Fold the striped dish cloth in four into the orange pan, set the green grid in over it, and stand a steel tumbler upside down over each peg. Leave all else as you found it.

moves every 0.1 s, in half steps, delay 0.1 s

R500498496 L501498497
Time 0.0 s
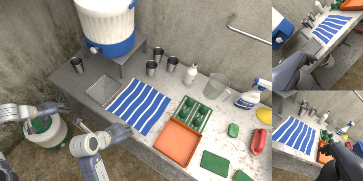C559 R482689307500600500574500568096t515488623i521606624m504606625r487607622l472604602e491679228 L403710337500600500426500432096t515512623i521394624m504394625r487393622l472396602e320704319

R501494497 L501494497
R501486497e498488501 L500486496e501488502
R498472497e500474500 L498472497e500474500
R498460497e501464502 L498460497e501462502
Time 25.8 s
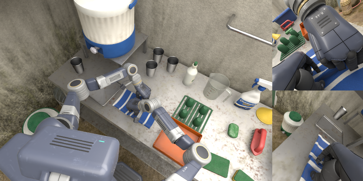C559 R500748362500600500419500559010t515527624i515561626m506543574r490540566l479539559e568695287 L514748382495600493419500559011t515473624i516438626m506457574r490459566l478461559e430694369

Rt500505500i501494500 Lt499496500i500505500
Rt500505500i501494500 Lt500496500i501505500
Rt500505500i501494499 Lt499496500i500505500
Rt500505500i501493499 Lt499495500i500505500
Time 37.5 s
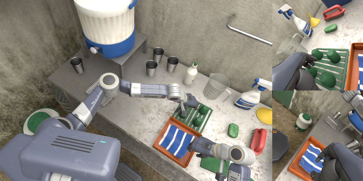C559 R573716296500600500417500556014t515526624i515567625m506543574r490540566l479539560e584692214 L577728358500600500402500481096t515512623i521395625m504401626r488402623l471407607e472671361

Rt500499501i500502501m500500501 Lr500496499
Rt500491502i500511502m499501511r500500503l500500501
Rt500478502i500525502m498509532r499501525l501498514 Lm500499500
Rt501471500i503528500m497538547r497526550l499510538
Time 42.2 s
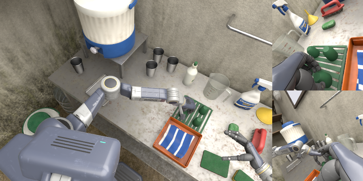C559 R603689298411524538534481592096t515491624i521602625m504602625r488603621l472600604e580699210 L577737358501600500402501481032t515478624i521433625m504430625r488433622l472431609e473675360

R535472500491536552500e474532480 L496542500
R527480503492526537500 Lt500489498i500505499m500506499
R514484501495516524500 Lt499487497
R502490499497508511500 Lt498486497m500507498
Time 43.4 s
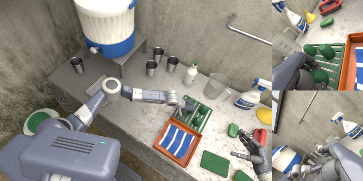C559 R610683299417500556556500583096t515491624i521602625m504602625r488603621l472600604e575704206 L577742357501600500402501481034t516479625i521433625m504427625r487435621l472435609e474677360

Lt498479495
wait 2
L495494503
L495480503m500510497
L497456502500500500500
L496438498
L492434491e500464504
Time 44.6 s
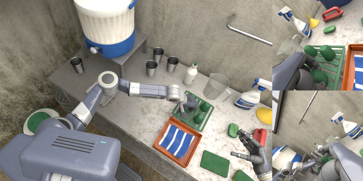C559 R610683299417500556556501583096t515491624i521602625m504602625r488603621l472600604e575704206 L573725352499600500402500481032t515478624i521434625m504427626r487434622l472435609e469666363

L444496426e478480511
L442498423t499480496i500506499e480480509
L442500423e485482506
L443502424499502503500t499482495
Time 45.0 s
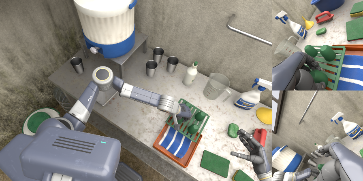C559 R610683299417500556556500583096t515491624i521602625m504602625r488603621l472600604e575704206 L563724338498600500402498481032t515478625i521434625m504427626r487434622l472435609e466663365

L445500423t498483496i499505498
L447498427499500503500t498485497i499504499m500509498e505490497
L451498434m500509497e509488495
L463500450e509492495
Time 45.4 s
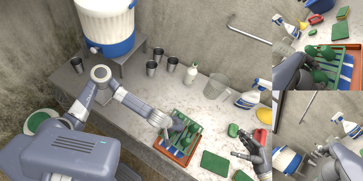C559 R610683299417500556556501583096t515491624i521602625m504602625r488603621l472600604e575704206 L551724321497600500402496482032t515478625i521434625m504427626r487434622l472435609e465660365

L475500470t498485497
L487498487t498486497i500503499
hold
hold
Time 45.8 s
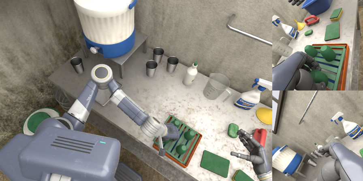C559 R610683299417500556556501583096t515491624i521602625m504602625r488603621l472600604e575703206 L546725314496600499402496482033t515478625i521434625m503428626r487434622l472435609e466659364

L498498501500500500500
L497498499
L500498496495498496500
L502500492490496494500
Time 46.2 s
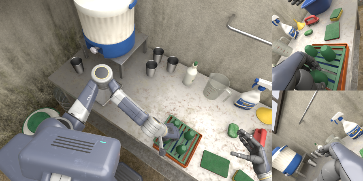C559 R610683299417500556556501583096t515491624i521602625m504602625r488603621l472600604e575703206 L546725314495600499402495482033t515478625i521434625m503428626r487434622l472435609e466659364

L501508495490496494500
L503514498
L506510499
L509504499499500498500
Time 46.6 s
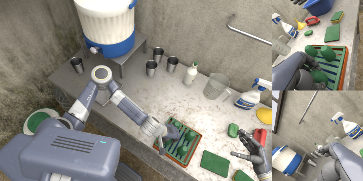C559 R610683299417500556556501583096t515491624i521602625m504602625r488603621l472600604e575703206 L547727312499600493402497480033t515478625i521434625m503428626r487434622l472435609e465662365

L504506500500500496500
L500510500500500493500
L496514500502500492500
L493516500502500492500e495508503
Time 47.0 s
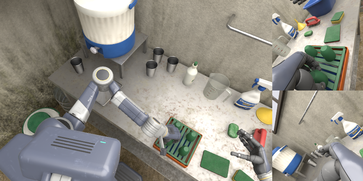C559 R610683299417500556556501583096t515491624i521602625m504602625r488603621l472600604e575703206 L549729312501600493402500480033t515478625i521434625m503428626r487434622l472435609e465665365

L495514499500500493500
L495508499501500495500
hold
hold
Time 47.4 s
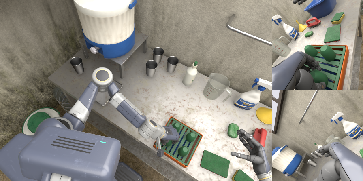C559 R610683299417500556556501583096t515491624i521602625m504602625r488603621l472600604e575704206 L548732312506600494402505480033t515478625i521434625m503428626r487434622l472435609e464667366

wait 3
L498498501
hold
L498498501
hold
hold
Lt499489498i499502500m501507498r501503499
Lt499496499i500501500m500502499r500501500
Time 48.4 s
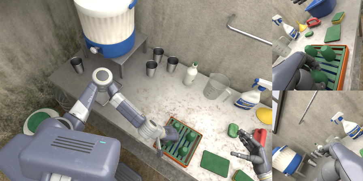C559 R610683299417500556556501583096t515491624i521602625m504602625r488603621l472600604e575704206 L548732313506600494402505480033t515479625i521434625m504428626r487434622l472435609e464667366

L497496499t500501500i500499500m500499500r500499500l500499500
L497492499t500502500i500498500m500498500r500498500l500497500
L497480499t500503500i500496500m500497500r500496500l500496500
L497464502t500504500i500495500m500496500r500496500l500495500
L495446515500498500500t500510500i500486500m500489500r501489500l500484500e486462504
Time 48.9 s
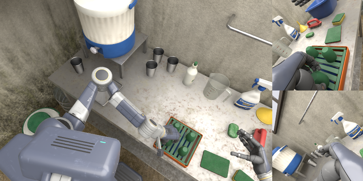C559 R610683299417500556556501583096t515491624i521602625m504602625r488603621l472600604e575704206 L548729313506600494402505480039t515482625i521431625m504425626r487431622l472432609e464666366

L493432535497496499500t500516500i500480500m500483500r501482500l499479500
L488432563497494499500t500521499i500475500m500477499r500474500l499477497
L483442589496490498500t500519499i500478499m500479499r500476500l501483494
L482458606494484494500t500515498r500482499l501486493e424494522
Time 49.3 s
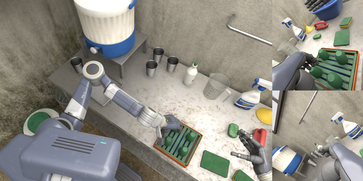C559 R610683299417500556556500583096t515491624i521602625m504602625r488603621l472600604e575704206 L547715323507599493403505476082t515501625i521405626m504403626r487407623l471407608e457658368

L482474615490478492500l501493496e422502518
L480486619488472491500i500497499r500496499l499494497e425514514
L479492622487468489500l499495497e433520509
L481496621486466488500l499496498e439522506
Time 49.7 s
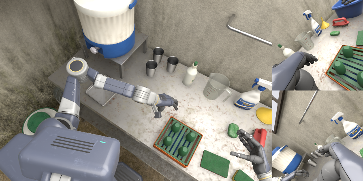C559 R610683299417500556556501583096t515491624i521602625m504602625r488603621l472600604e575704206 L543710349515598487410508457096t515512623i521395624m504394625r487394621l473399604e439658372

L479498622486466488500
L479496622487466489500
L479496622487466489500e469520499
L479496622486466488500e474520499
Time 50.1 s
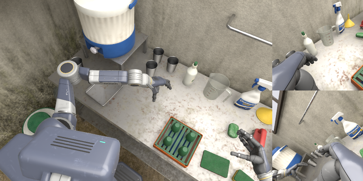C559 R610683299417500556556501583096t515491624i521602625m504602625r488603621l472600604e575704206 L540709377528594482425510434096t515512623i521395624m504394625r487393621l472396602e427664373

L478496620486466488500e487524501
L480498619487466489500e496518500
L480502619487466489500e504522500
L482508618488468488500e512524500
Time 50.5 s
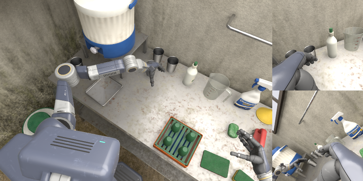C559 R610683299417500556556501583096t515491624i521602625m504602625r488603621l472600604e575704206 L536708404541589481446507416096t515512623i521395624m504394625r487393621l472396602e423668373

L482520615489470490500e521524499
L483528608488472491500e532528499
L484528598490474492500e539526500
L486524571494480494500e531520498
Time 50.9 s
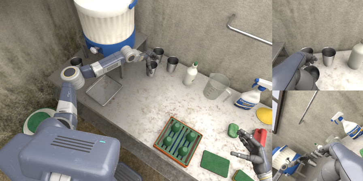C559 R610683299417500556556501583096t515491624i521602625m504602625r488603621l472600604e575704206 L532713430552584482466501406096t515512623i521395624m504394625r487393621l472396602e428674373

L492514542497488495500e525514499
L497504518e516504500
hold
hold
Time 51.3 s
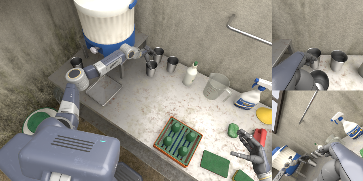C559 R610683299417500556556500583096t515491624i521602625m504602625r488603621l472600604e575703206 L531716438555582484473500404096t515512623i521394624m504394625r487393621l472396602e432677373

hold
hold
hold
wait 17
L496508498
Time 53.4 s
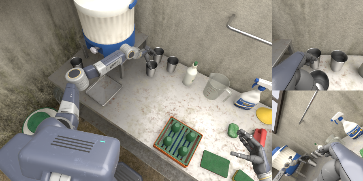C559 R610683299417500556556501583096t515491624i521602625m504602625r488603621l472600604e575703206 L531716438555582485473500404096t515512623i521394624m504394625r487393621l472396602e432677373

L496518498
L496532500
L496544500
L497546499
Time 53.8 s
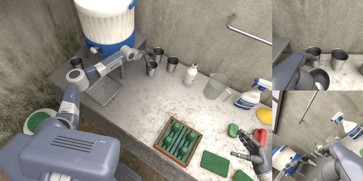C559 R610683299417500556556500583096t515491624i521602625m504602625r488603621l472600604e575703206 L531720438555582485473500404096t515512623i521394624m504394625r487393621l472396602e432679373

L499542498
L497530499
L496518498
hold
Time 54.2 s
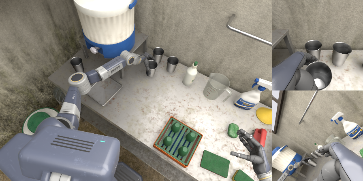C559 R610683299417500556556501583096t515491624i521602625m504602625r488603621l472600604e575703206 L531730439555582485473500404096t515512623i521394624m504394625r487393621l472396602e433684372

hold
hold
L499498498
hold
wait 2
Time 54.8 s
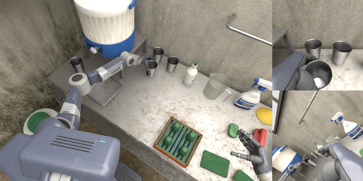C559 R610683299417500556556501583096t515491624i521602625m504602625r488603621l472600604e575703206 L531731438555582485473500404096t515512623i521394624m504394625r487393621l472396602e434685371

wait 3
R483498507501500502500 Lt500496501i500503501m500502500r500502500l500501501
R466498520502500503500 Lt500485501i500515501m500511500r500511500l500507504
R440498540506500506500e480530498 Lt500484501i500516501m500513500r500513500l500508504
R419498555507502508500e475536501 Lt500487500i500513500m500513500r500512500l500508504
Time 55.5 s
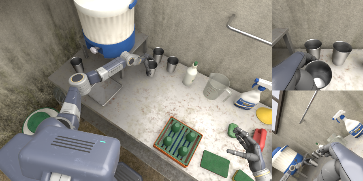C559 R605683302417498556556500583096t515491624i521602625m504602625r488603621l472600604e574705206 L531731438555582485473500404085t515502624i521405626m504401625r487401621l472400605e434685371

R405498563506502510500e471542506 Lt500488500i500512500m500512500r500513500l501509503
R398498567506500510500e473540514 Lt500486500i500513500m500512500r500513500l501508503
R396500568508500509500e476538519 Lt500498500i499500500m500512500r500512500l500510502
R396500568508500509500e479534524 Lt501491500i499503500m501500500r500503500l500506501
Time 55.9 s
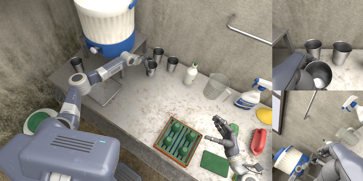C559 R581683319418488556557500582096t515491624i521602625m504602625r488603621l472600604e566716208 L531731438555582485473500404066t515495624i521414625m503414625r487418621l473412610e434685371

R398500567506500510500e484532528 Lt501477499i499508500m501501500r500501500
R400498566506500510500e490528534 L498494497t501464495i500515499m501504499
R403498564508500509500e494524536 L498478497t501465494i500518499m500508499r500504500
R411498557507500508500 L497458495499500498500m500509499
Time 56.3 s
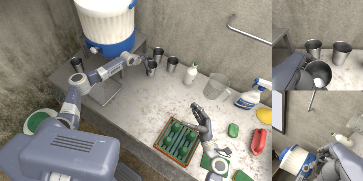C559 R562682333419479555556500583096t515491624i521602625m504602625r488603621l472600604e564721213 L531730438555582485473500404064t515491624i521413625m504412625r487416622l473416610e433685371

R436500540504502507500 L496442477495502491500e474478504
R460500523 L493430457492504482500e455482503
R480498509501500502500 L490430429487506470500
R494498501 L490436404481510460500
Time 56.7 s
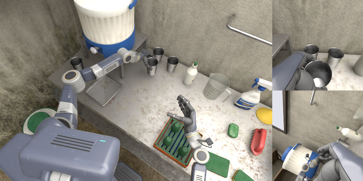C559 R549682341420474555557500582096t515491624i521602625m504602625r488603621l472600604e563725220 L530715429565573478471498404063t515491624i521413625m504412625r487416622l473416610e422681372

L488442393478512455500
L490442392477512453500e437560468
L490442389477512453500e447564462
L492444388479512452500e459576454
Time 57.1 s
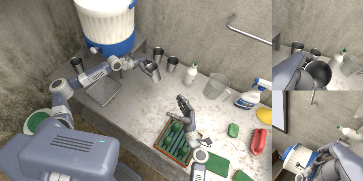C559 R549682341421474555557500582096t515491624i521602625m504602625r488603621l472600604e563725220 L529701405583541462461494408063t515491624i521413625m504412625r487416622l473416610e407694365

L494444387479512452500e474584448
L494444387477512453500e487586443
L494444387476514452500e499588436
L495446389479512452500e512590430
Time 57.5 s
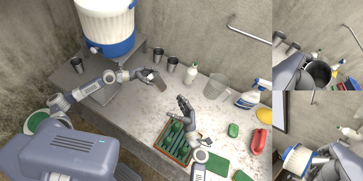C559 R549682341420474555557500582096t515491624i521602625m504602625r488603621l472600604e563725220 L528689383588508452453494412063t515491624i521413625m504412625r487416622l473416610e403707356

L495448394480512454500e523586428
L496452403480512458500e532576428
L497464428487508470500
L498478453492504482500
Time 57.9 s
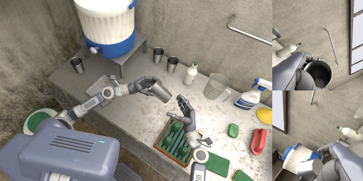C559 R549682341420474555557500582096t515491624i521602625m504602625r488603621l472600604e563725220 L527676359579470447444499417063t515491624i521413625m504412625r487416622l473416610e408728337

L498490478495502491500
L499496494
L499498498502502499500
hold
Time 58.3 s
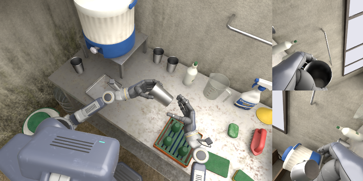C559 R549682341421474555557500582096t515491624i521602625m504602625r488603621l472600604e563725220 L527674357578466447444500417063t515491624i521413625m504412625r487416622l473416610e409730335

hold
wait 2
Lt500468494r501505499
R498498497
hold
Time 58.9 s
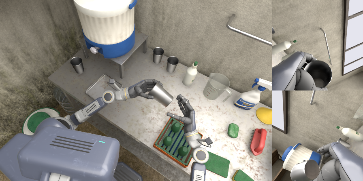C559 R549682341421474555557500582096t515491624i521602625m504602625r488603621l472600604e563725220 L527674357577466446443500418063t515491624i521413625m504412625r487416621l473416610e410730334

hold
R499500498
hold
R496498500t500509500i500493500m500491500r500491500l500493503
R488498507501500502500t500512500i500489500m500487500r500488500l500489505
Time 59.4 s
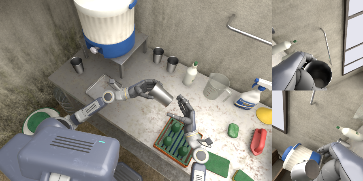C559 R549682341421474555557500582095t515492624i521602626m504602625r488602621l472600605e563725220 L527674357577466446443500418063t514491624i521413625m504412625r488416621l473416610e410730334

R476498514504500502500t500511499i500490499m500488500r500488500l500488504
R467496522504500502500t500510499i500490499m500488500r500488500l500487501
R463492524502500503500t500513500i500489500m500488500r500488500l500489500
R466490520t500514500i500487500m500488500r500488500l500490499
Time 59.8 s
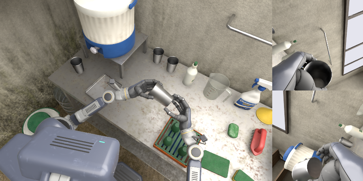C559 R544681345421471554556500583064t515507624i521587625m504585625r488586622l473582610e563726223 L527674357577466446443500418063t514491624i521413625m504412625r488416621l473416610e410730334

R474490515t500512500i500487500m500488500r500488500l500496500
R483494507t500504500i500498500m500499500r500496500l500501500 Lt503468494m500510498
R488496503t501517498i499494499m500498499
Rt501530494i499488498m500495498 L502500492
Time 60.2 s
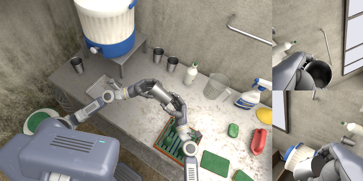C559 R540680348421470554557500582055t516510624i521581626m504579626r488574622l472577609e565725226 L526674357578466447443500417063t515491624i522413625m504412625r488416621l473416610e409730334

Rt501533493i499485498m500492498r500501500
Rt501533493i499482498m501489498r500499500l500498500
Rm501488498r500498500
Ri499481497
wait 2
Lt500484499i499510500m500505500r500503500
L500500493t499500500i500501500m500501500r500501500
Lt500501500i500499500m500498500r500498500l500498500
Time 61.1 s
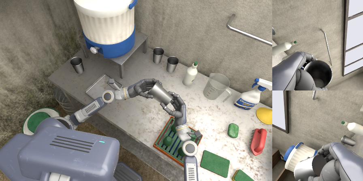C559 R540680348421470554557500582052t515513624i521581625m504580625r488574622l472576609e565725227 L526674357578466447444500417064t515491624i522413625m503412625r488416621l473416610e410730334

L499500494t500502500i500497500m500497500r500497500l500497500
L488500500t500503500i500496500m500496500r500496500l500497500
L473500514t500509500i500492500m500493500r500492500l500495499
R500498496500498496500 L448502531502500503500t500516500i499486499m500486500r500486500l500488495
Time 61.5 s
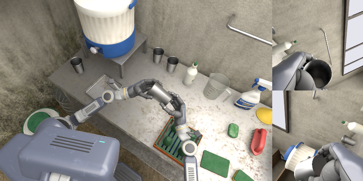C559 R539680348421471554556500583052t514513624i521581625m504580625r488574622l472576609e565725227 L525675357577466446443500418070t515494624i522409625m503409625r487413621l472413610e409731333

R501500490499496487500e515486494 L424508545506500510500t500516499i499487499m500487501r500484500l500487495e460492487
R505502481499490470500e526474489 L406516553513500522500i499494499m501491500r500490500e441476498
R507504473497484455500 L397522554521500532500i500498500r500495500l499493496e433462505
R510504466496480442500 L393528554524498537500r500497500l500495497e428454508
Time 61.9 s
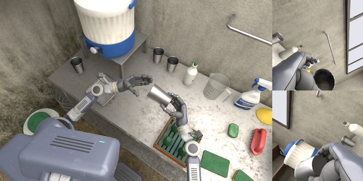C559 R540681345414485549551492586052t514513624i521581625m504580625r488574622l472576609e571719225 L507678368581480445444499417096t515512623i521395624m504394625r487396621l472399604e397727330

R512506461494476431500 L390530554526498540500l500497499e430446511
R509506457495474429500 L388530555527500542500l501500500e437442512
R508506458496474430500 L390530554527500542500l500500501e444440512
R504506460496474430500 L393532554527500542500e452440512
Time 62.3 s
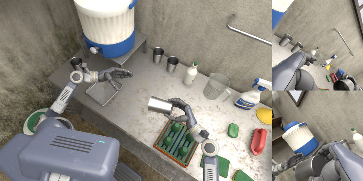C559 R542684338410527535529477593052t514513624i521581625m504580625r488574622l472576609e580707223 L486685379583512445445498416096t515512623i521394624m504393625r487393621l472396603e386718331

R503506461493474430500 L393532554528500544500l499498499e458440511
R503508459493474430500 L393532554528500544500l500499500e463442508
R502508457496474430500 L393532552527500542500e466444506
R501510458496476430500t504532492i499482497 L395532551527500542500e473450505
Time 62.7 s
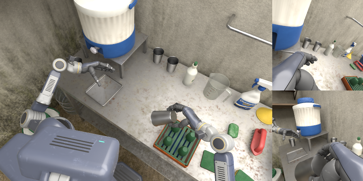C559 R544688328433572516496474596052t514513624i521581625m504580625r488574622l472576609e588689223 L461694392573549452446497416096t515512623i521394624m504393625r487393621l472396602e376705333

R499512459494476431500 L396532552527498542500e476452503
R499512459495476433500 L396532552529498541500l500499500e479456501
R499512463495478440500 L398534551527500542500e485462502
R500508472497484455500 L405534556527500542500e491466508
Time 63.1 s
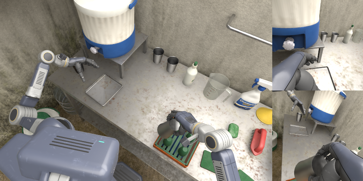C559 R546691319478597505467488594052t516514624i521581625m504580626r488574622l472576609e591671223 L436703404553578466448498415096t515512623i521394624m504393625r487393621l472396602e370694333

R499504482498490473500 L416534566526498540500e498470515
R500502488499494487500t501531493m501488497 L433532584525498539500e509470532
L448530596524498537500e520470546
L460530601523498535500e528474551
